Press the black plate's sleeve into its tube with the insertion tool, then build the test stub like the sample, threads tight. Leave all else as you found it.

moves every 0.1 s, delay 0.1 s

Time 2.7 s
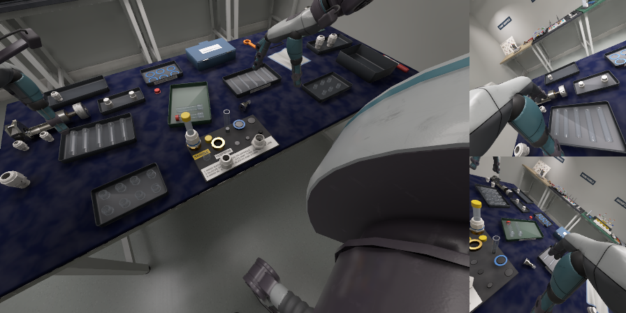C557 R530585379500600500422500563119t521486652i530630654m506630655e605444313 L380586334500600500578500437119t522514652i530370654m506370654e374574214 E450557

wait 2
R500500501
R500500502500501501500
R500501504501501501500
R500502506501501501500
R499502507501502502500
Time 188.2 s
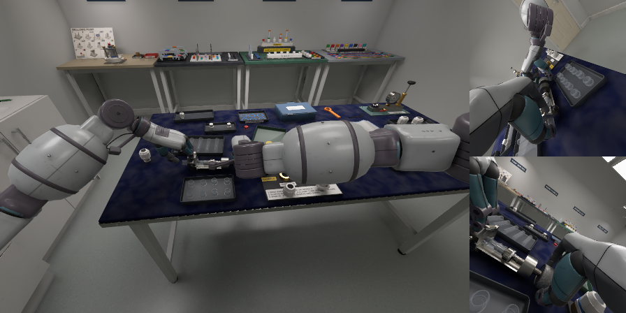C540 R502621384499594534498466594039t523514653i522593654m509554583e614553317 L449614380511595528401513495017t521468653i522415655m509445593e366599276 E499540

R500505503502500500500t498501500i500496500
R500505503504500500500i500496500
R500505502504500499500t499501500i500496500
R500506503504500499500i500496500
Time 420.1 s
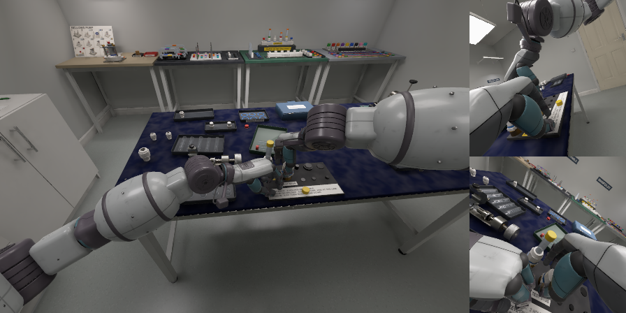C540 R542612366500600500491500600044t523528653i534590655m510593655e647533290 L531619349558581508429555456000t522456653i524427655m509446593e384612282 E499540

R523502501t498498500 Lt496521503
R521502505m499493499
R513502517i499495499m499496499
R502502526i499493499m500499500e491498512
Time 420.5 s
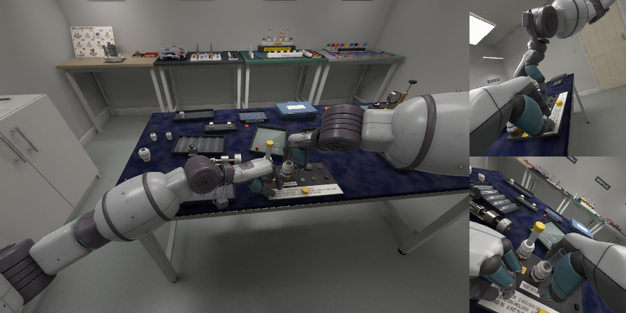C540 R549612366500600500491500600046t522526653i535595655m509591655e652534283 L531620349558581508429555456000t522456654i524427655m509446593e384612282 E499540

R490501517i499498500m500501500e490497514
R482501501e491499512 Lt497520502
R478501499t504504500i500501500e489497514
R478501503
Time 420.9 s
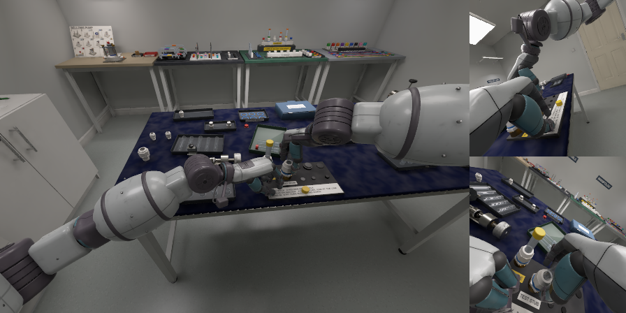C540 R546612371500600499491501600049t517521653i533590655m509590655e648533288 L531619349557581508428555457000t521457653i524427655m509446593e383612282 E499540

R487501493t505509500
R498501479t503510499
R511501481t501504499
R519501493t499499500
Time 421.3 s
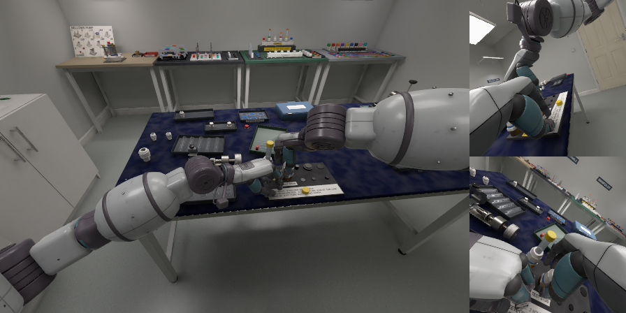C540 R542612366500600500491500600043t523528653i533590655m509593655e646533290 L531620349558581508429555456000t522456653i524427655m509446593e384612282 E499540

R522502501m500495499e512499484
R521502505m500493498e509498487
R513502516i499495500e502499498
R502502525i499494500m500499500e492499511
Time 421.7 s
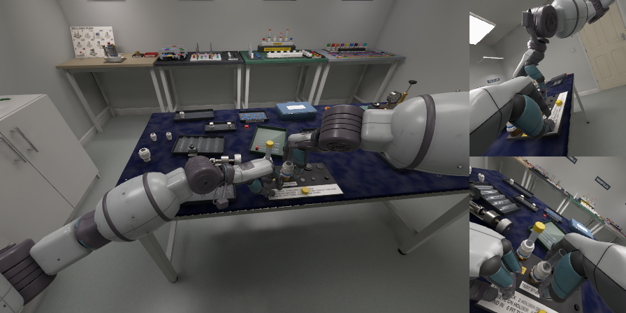C540 R550612367500600500491500600045t522526653i534593655m509589654e651534283 L531620349558581508429555456000t522456653i524427655m509446593e384612282 E499540

R490502516i500498500m500501501e488499515
R482501501e491499512
R478501499i500501500m500501500e488499515
R478501503t505506500e487499516
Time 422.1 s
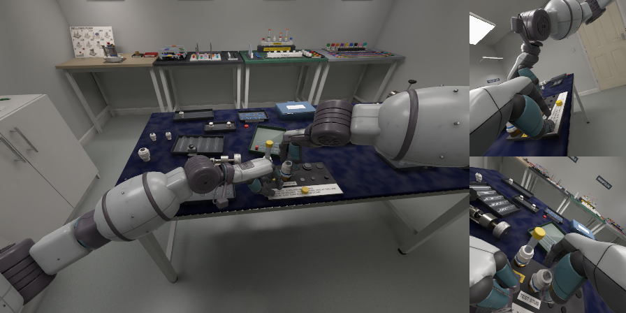C540 R545612371500600499491501600048t517521653i534589655m509590655e648533288 L531619349558581508428555456000t521457652i524427655m509446593e384612282 E499540

R487501493t505508500e496500505
R498501479t503510499e507501492
R511501481t501503499e512501485
R519500493t499499500
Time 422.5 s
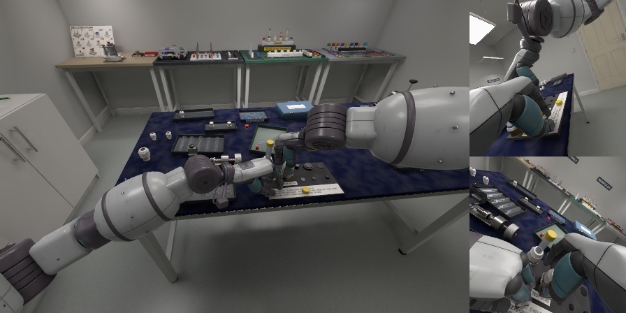C540 R542612366500600500491500600043t523528653i533590655m509593655e646533290 L531619349558581508429555456000t522456652i524427655m509446593e384612282 E499540

R522502501m499494499
R519502503t499498500m499493498
R505502506i499495499
R489503508i499493499m500499500
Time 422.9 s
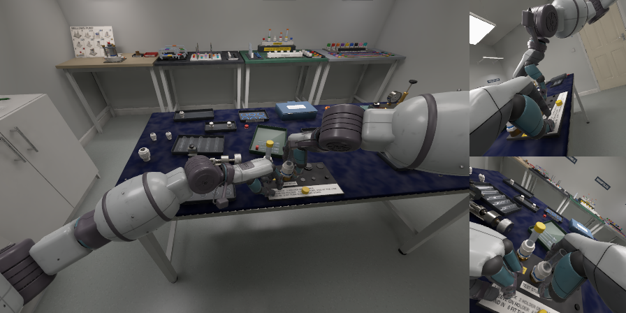C540 R549612366500600500491500600046t522526653i534595655m509590654e651534283 L531620349558581508429555456000t522456652i524427655m509446593e384612282 E499540

R487502506m500501501
hold
Ri500501500
R501501501
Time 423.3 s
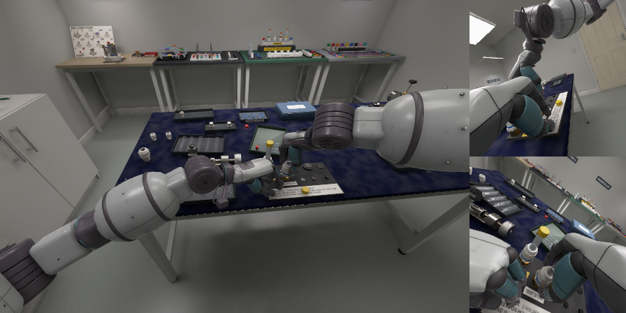C540 R546612368500600500491500600043t522526653i533589654m509590655e649534287 L531620349558581508429555456000t522457653i524427655m509446593e384612282 E499540

R500502501500499500500 Lt496519504
R500502501500495500500e502496497
R500502501500491500500
R501501502500487501500
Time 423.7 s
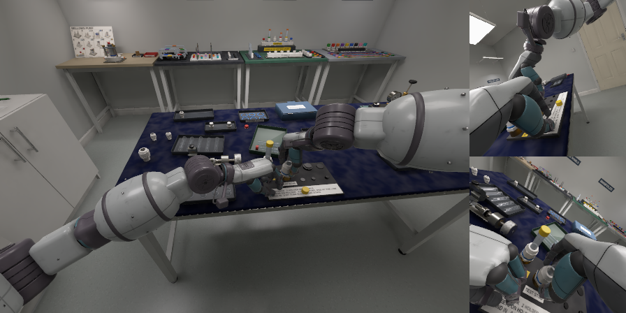C540 R546612368500600500486500599044t522526653i533590654m509590655e649533286 L531619349558581508429555456000t522456654i524427655m509446593e384612282 E499540

R501502501500484501500
R501502500500485500500 Lt497520502
R500502500499489500500
Lt497520502
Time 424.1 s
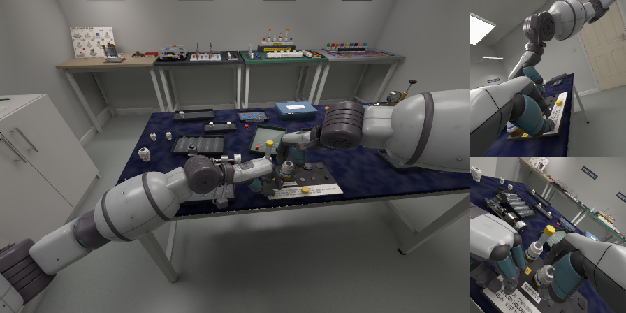C540 R546613368500600500465500594044t522526653i533590654m509590655e651533283 L531619349558581508428555456000t521456653i524427655m509446593e384612282 E499540

hold
R501501501500500500500 Lt496521503
hold
Rt500501500i500499500m500498500
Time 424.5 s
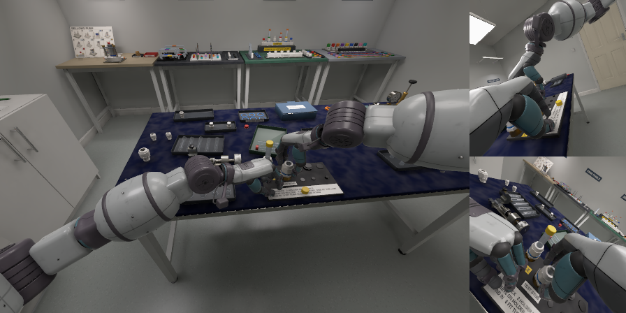C540 R546613368500600500463500593044t522526653i533590654m509590655e652533283 L531620349558581508428555456000t522456653i524427655m509446593e384612282 E499540

Rt500504500i500495500m500495500
Rm500495500
Rt500504500i500495500m500495500
Rt500504500i500501500m500499500
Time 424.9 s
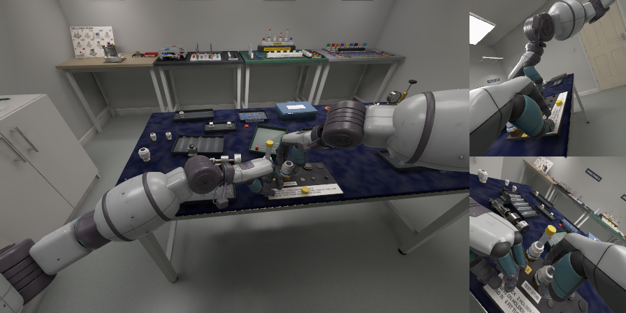C540 R546613368500600500463500593037t522529653i534587655m509586655e652533283 L531620349558581508428555456000t522456653i524427655m509446593e384612282 E499540

hold
Rt499504500
hold
Rt500499500i500499500m500498499
Rt501509498i500494499m500493498
Rt502519495i499489498m500488496
Rt503528491i498486496m499485494
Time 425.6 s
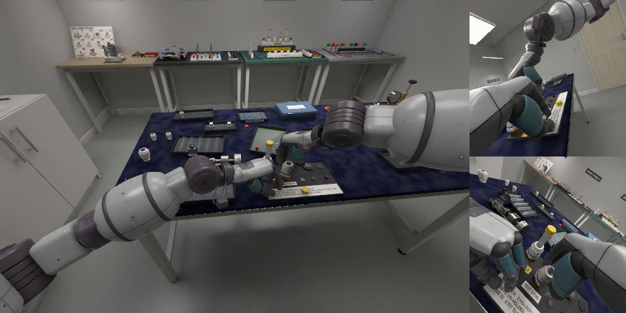C540 R546613368500600500463500593032t522534653i534586655m509585655e652533283 L531620349558581508429555456000t522456653i524427655m509446593e384612282 E499540

R500501501500501500500
R500501501500509500500t502521494i499489498m500488496
R500501501500519500500e493499509
R500501501500526500500t502522493i499488497m500488496
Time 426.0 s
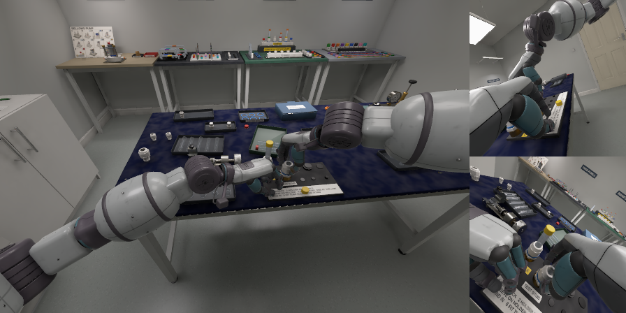C540 R546613368500600500468500595030t522535653i533585654m508584654e651534283 L531620349558581508428555456000t521456653i524427655m509446593e384612282 E499540

R499501501500528500500t502526492i498487496m499486495
R500501501500529499500t502529490i498485496m499484494e485499520
R500501501500528499500t503530490
R500501502500528499500e480497523
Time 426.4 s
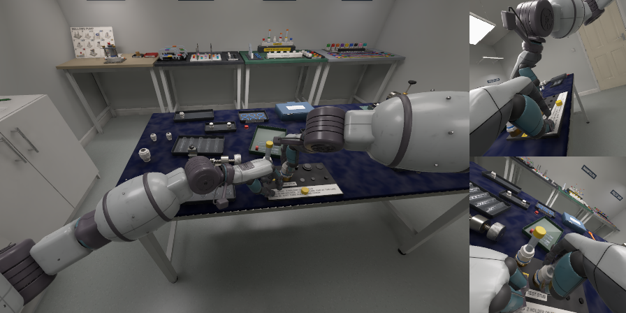C540 R546613368499600500514500599029t522535653i534585654m509584654e646534290 L531620350558581508429555456000t521456653i524427655m509446593e384612282 E499540

R500501502499526499500
R500501501499516499500
hold
hold
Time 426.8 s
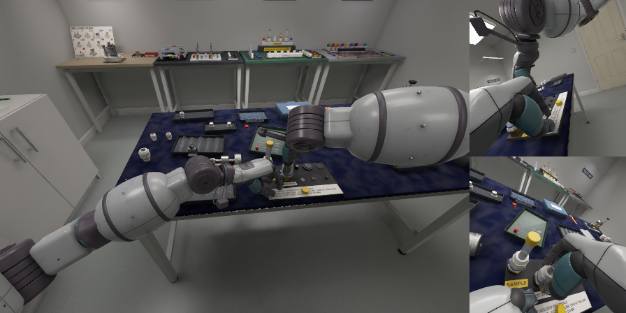C540 R546613368499600500542501591029t522534653i534585654m509584654e639534298 L531620349558581508429555456000t522456653i524427655m509446593e384612282 E499540

Rt502524493i498489497m499488496 Lt496521503
Rt500508498i499496499m500496499
Rt500499500i500501500m500501500
hold
Ri500501500m500501500
Rt499500500
Rt499498500i500503500m500503500
Rt499493500i500506500m500506500
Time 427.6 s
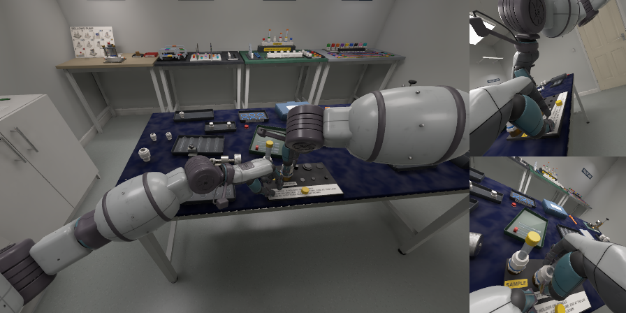C540 R546613368500600500542500591034t523532653i534587655m509586655e639534298 L531620349558581508429555456000t521456653i524427655m509446593e384612282 E499540

Rt499492500m500505500
Rt499496500i499502500m500502500
R500501502500499500500i499498500
R500501502500495500500
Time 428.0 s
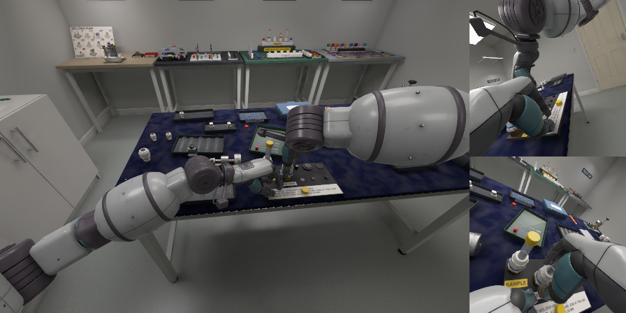C540 R546613368500600500542500591046t521525653i534592655m509591655e639534298 L531620349558581508428555456000t521456653i524427655m509446593e384612282 E499540

R500500501500489500500
R500500501500483500500e514498486
R501500501500479501500
R500501501500477501500
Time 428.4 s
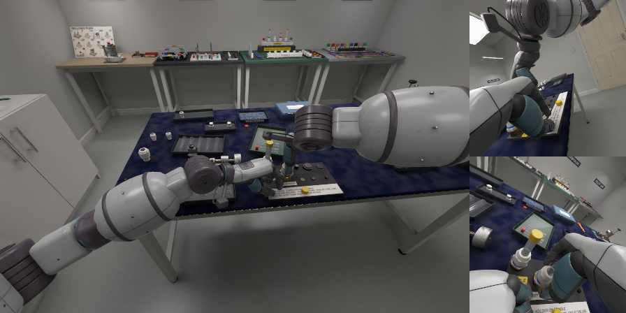C540 R546612368500600500528500596044t521525653i533590655m509591655e642533295 L531620349558581508429555456000t521456653i524427655m509446593e384612282 E499540

R500500502500478501500e514498483
R500501501500483501500
R501500503500488501500
R509502512500494500500
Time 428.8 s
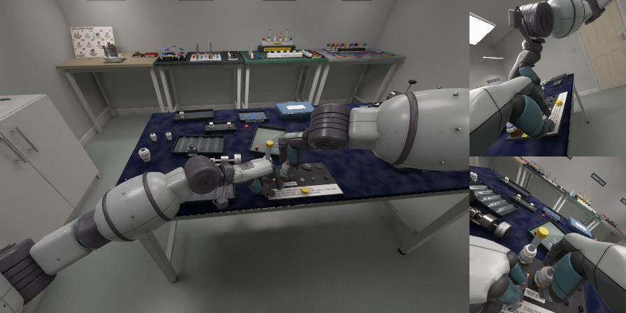C540 R545613368500600500495500600044t521526653i533590655m509591655e647533289 L531620350558581508429555456000t521456653i524427655m509446593e384612282 E499540

R514501520
R503501510
R487501499500500501500t501505500
R477501499t503506500e489497514
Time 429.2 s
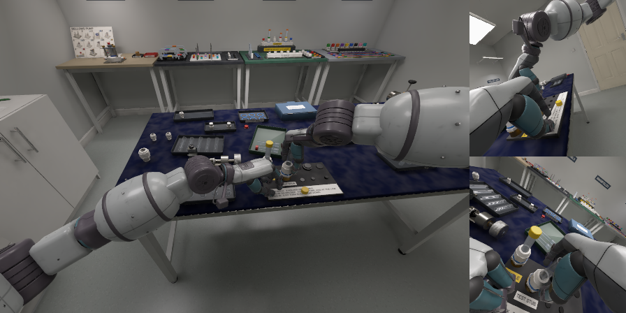C540 R548612372500600500492500600049t518521653i533590655m509590655e648534287 L531620350557581508428555456000t521457653i524427655m509446593e383612282 E499540

R477501503t505507500
R487501493t504510499
R498501479t503510499 Lt498522503
R511501481t500503499
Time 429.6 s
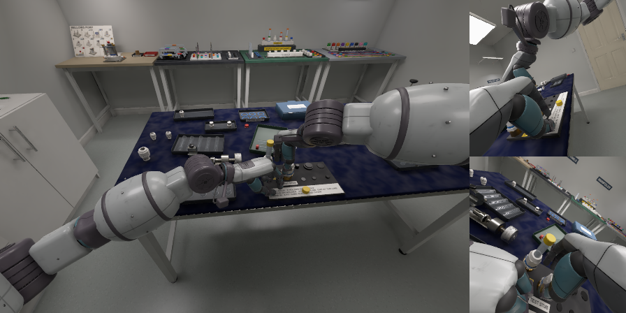C540 R541611368500600500491500600043t522527653i533590655m509590655e645532291 L531619349558581508429555456000t522456653i524427655m509446593e384612281 E499540

R518501493t499498500e511499485
R522502501 Lt496521502
R521502505t499497500m499493498
R514502516m500495498 Lt496521503
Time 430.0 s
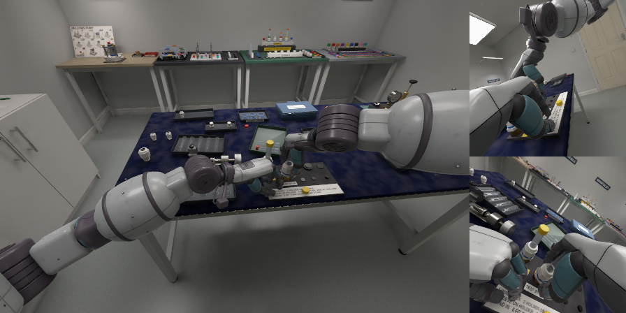C540 R548612366500600500491500600046t522527653i535594655m509592655e650533285 L531619349558581508429555456000t522456652i524427655m509446593e384612282 E499540

R503501526i499495499m500499499
R490501516i500498500m500501501e488495515
R482502500 Lt497520503
R477501499t504504500 Lt497519503
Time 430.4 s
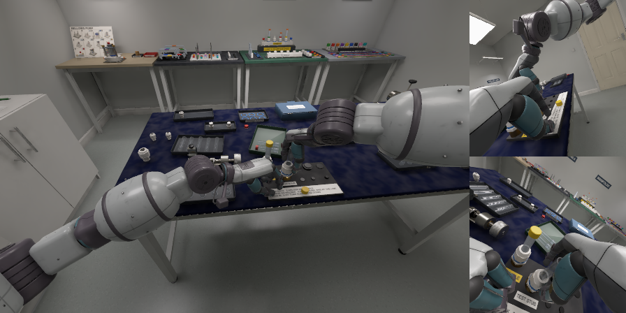C540 R548612372500600499491501600047t518522653i534590654m509590654e649533287 L531619349558581508428555456001t521457652i524427655m509446593e384612282 E499540

R476501503t508505501i500501500
R486500493t508508501
R498501479t506510500
R511501481t501504500e512500485 Lt497519504
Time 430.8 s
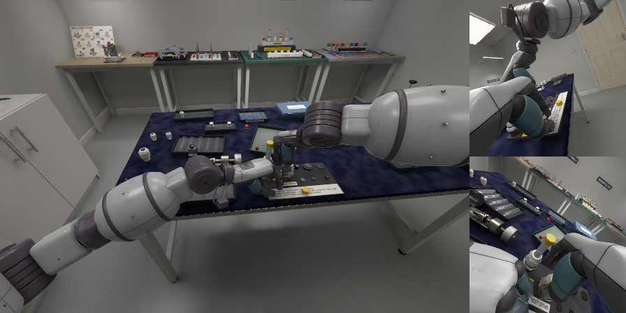C540 R541612368500600500491500600044t523526654i534590655m509590655e645533291 L531620349558581508429555456000t523456652i524427655m509446593e384612281 E499540

R519501493t498499500e511498485 Lt496519504
R522502501
R519502503499499500500i500499500m500493498
R506502505499492500500m500495498
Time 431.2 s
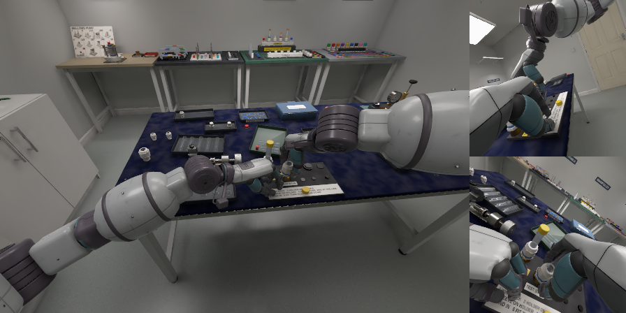C540 R547612366499600500491500600046t522527654i535594655m509593655e650533285 L531619349558581508429555456000t522455653i524427655m509446593e384612282 E499540

R491502507500484500500i499494499m500499499 Lt496520503
R489503506500481500500i499494499m500501500
R495503503500482500500e502496497 Lt496520502
R500502501500489500500i499500500
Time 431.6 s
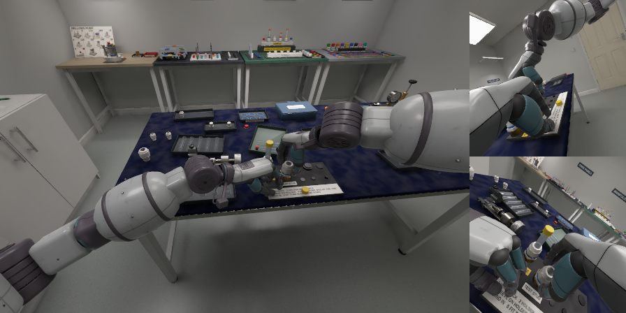C540 R546612368500600500469500595043t522526654i534589654m509590654e651533284 L531619349558581508429555456000t522456653i524427655m509446593e384612282 E499540

Ri500501500
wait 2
Rt500503499i500499500m500499500
Rt500506499i500496500m500496500
Lt497520503
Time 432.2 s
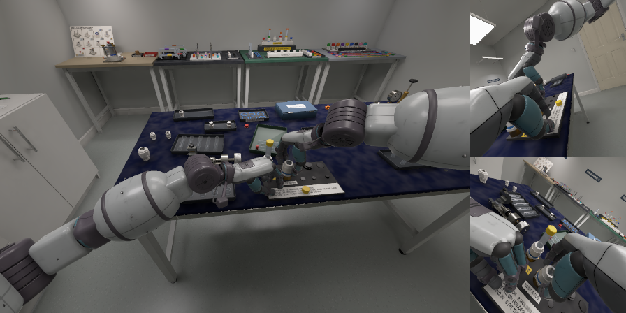C540 R546611367500600500463500593043t522527654i533589654m509590654e652531283 L531618349558581508429555456000t521457653i524427655m509446593e384612282 E499540

Ri500496500m500496500
Rt499503500i500496500m500500501
R500501501i500501500m500501500 Lt497519503
Rt500499500i500501500m500499500
Rt501510498i499494499m500494498
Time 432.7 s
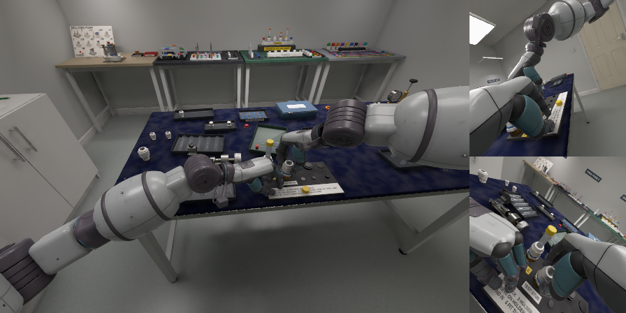C540 R546611367500600500463500593034t521532653i534586654m509587654e652531283 L531618349558581508429555457000t522457653i524427655m509446593e384612282 E499540

Rt502522494i499488497m499488496
Rt502523493i499488497m499488496
R500501501499501500500t502521495
R500500501500509500500
R500500501500519500500 Lt496519504
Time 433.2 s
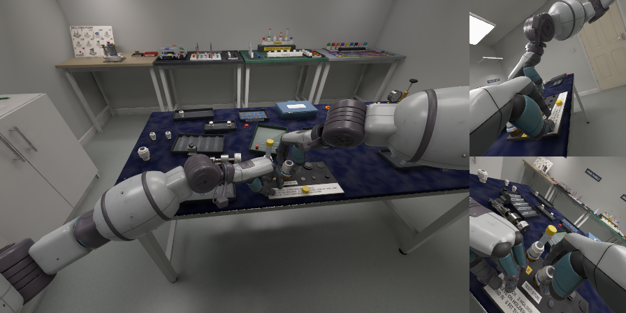C540 R546612367500600500463500593030t522534653i534584654m509585654e651531283 L531618349558581508429555457000t522457653i524427655m509446593e384612282 E499540

R500501501500526500500t503522493i498489497m500489496
R500501501500529500500t504525492i498487497m500487496e486499518
R500501501500529499500t506528491i498486497m500485495
R501501502500528499500t507529490i497486496m499484494
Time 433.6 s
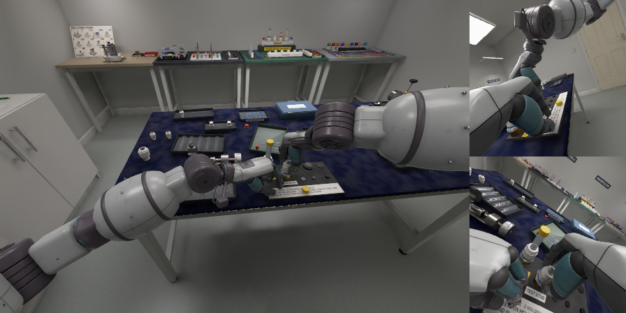C540 R545611367499600500492500600029t519535653i534584654m509585654e648532288 L531618349558581508429555457000t522456654i524427655m509446593e384612282 E499540

R501501502500528499500t509529490i497486496e481497522 Lt496520502
R502501501499527499500t510529490
R502501501499517499500 Lt496520502
R502500501499507499500t513529490m499483494
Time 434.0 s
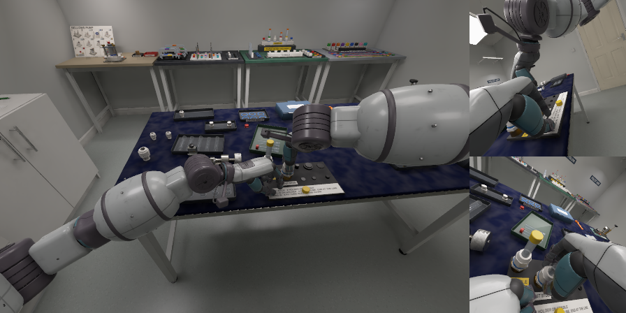C540 R545612368499600500537500593028t515535652i535582654m509586654e640532297 L531619349558581508429555457000t522456653i524427655m509446593e384612282 E499540

hold
Rt515529490
Rt512522494i497490497m499487496 Lt496520503
Rt504508499i499497499m499495499
Rt499500500i500501500m499500500 Lt495520503
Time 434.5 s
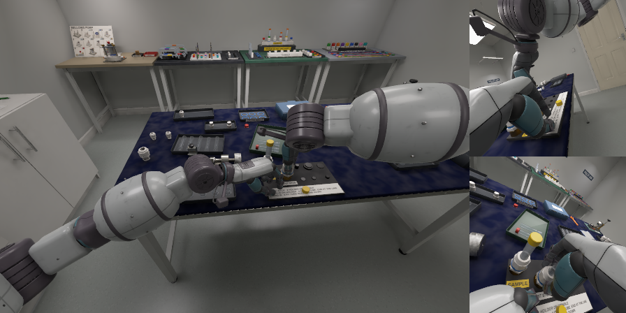C540 R545612368500600500541500591028t514535652i535582654m510586654e639532298 L531619349558581508429555456000t522456653i524427655m509446593e384612282 E499540

Rt500499500m500501500
R502501500
Rt500500499i499500500m501502500
Rt500498500i499502500m500503500
Rt502492500i499506500m500506500
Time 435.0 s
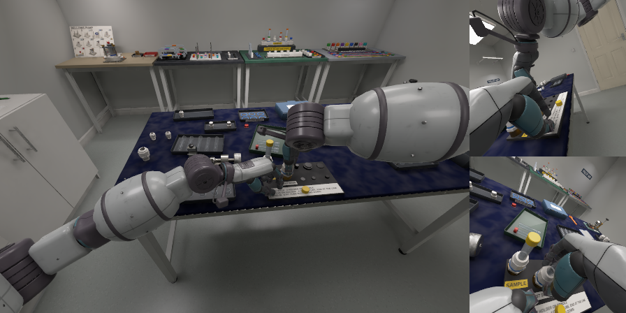C540 R545612368500600500542500591033t514532652i536584654m510587655e639532298 L531618349558581508429555456000t521456653i524427655m509446593e384612282 E499540

Rt505491501i498508500
Rt505494501m499503500
Rt504498501i499502500m499500500
Ri500499500m500498500
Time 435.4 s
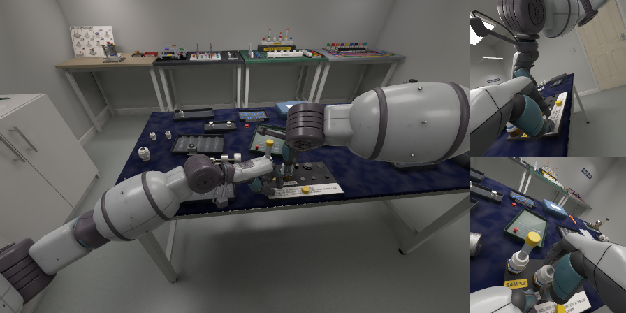C540 R546612367500600500542500591048t519524653i534592655m510593655e639532298 L531618349558581508429555456000t521457653i524427655m509446593e384612282 E499540

R500501501500499500500t502501500 Lt496520502
R500501501500493500500m500499500
R500501501500487500500e511498489
R501501501500480501500 Lt496520503
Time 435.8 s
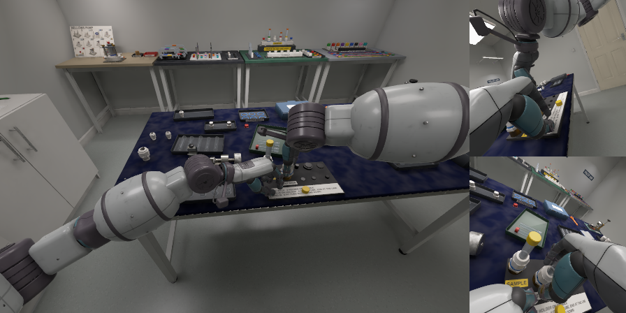C540 R545612367500600500541500591046t521524653i534591655m509591655e639532297 L531619349558581508429555456000t521457653i524427655m509446593e384612282 E499540

R501501501500475501500
R501501501500473501500e519500478
R500501501500472501500
R500500501500473501500
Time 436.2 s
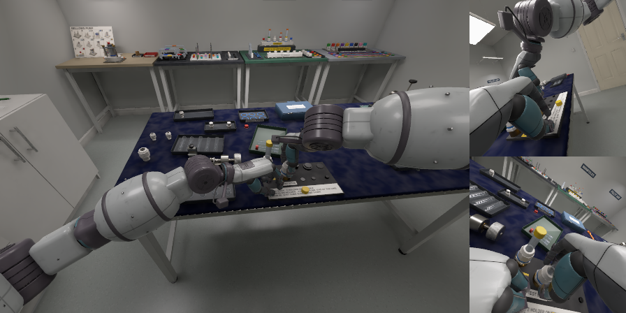C540 R546612368500600500505500600046t521525653i534591655m509591655e646532290 L531619349558581508429555456000t521457652i524427655m509446593e384612282 E499540

R501501501500475501500 Lt497519504
R501501501500480501500e508498489
R500501501500486501500
R499500502500493501500
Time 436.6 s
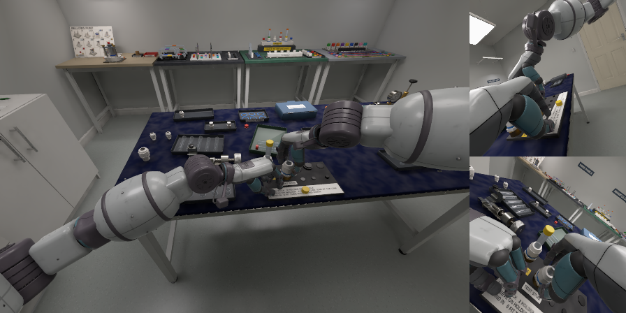C540 R546611367500600500469500595046t521525653i534591655m509591655e651531284 L531618349558581508429555457000t521457653i524427655m509446593e384612282 E499540

hold
R501502501
hold
hold
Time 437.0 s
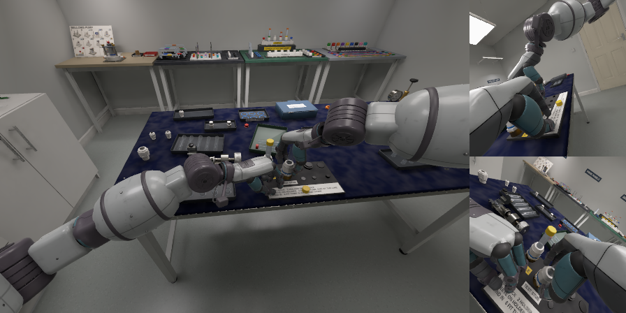C540 R546611367500600500463500593046t521525653i534591655m509591655e652531282 L531618349558581508429555456000t522456653i524427655m509446593e384612282 E499540

hold
Rt500503500i500497500m500496500
Rt500505500i500495500m500495500
Rm500495500
Rt500504500i500495500m500495500
